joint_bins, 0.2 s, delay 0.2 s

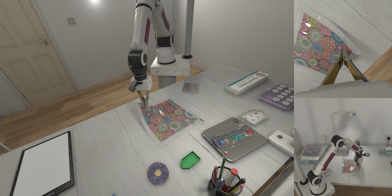R joints 3 40 98 1 41 -5, 555 -29 78, 0 1 -100, 1 -100 -1, 1. Camera 1106 202 561, -75 -29 -59, -28 95 -12

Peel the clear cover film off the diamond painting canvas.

124 128 129 128 126 132 4
